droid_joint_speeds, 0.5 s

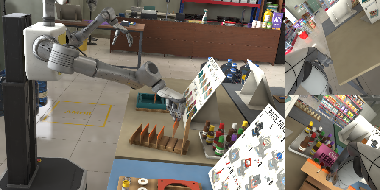R joints 62 88 -75 101 48 -46 71, 701 -546 131, 16 -6 -99, 93 -33 17, 0, tips 18 44 133, 18 56 135, 7 48 68, -11 46 60. L joints 1 73 34 133 78 -97 32, 454 499 247, 0 0 -100, -100 0 0, 104, tips 9 10 133, 25 -112 135, 7 -113 135, -11 -113 131. Torso joints 631. Base. Camera 447 -1812 655, 7 94 -32, 100 -5 7

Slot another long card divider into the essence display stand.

[0.23, -0.04, -0.01, 0.43, -0.03, -0.41, 0.23, 1.00, 0.000, 0.000, 0.000, 0.000, 0.000, 0.000, 0.000, 0.000, 0.000, 0.000, 0.000, 0.000, 0.01, 0.01, 0.00, -0.01, 0.01, 0.00, 0.01, 0.00, 0.000, 0.000, 0.000, 0.000, 0.000, 0.000, 0.000, 0.000, 0.000, 0.000, 0.000, 0.000, -0.006, 0.000, 0.000, 0.000]
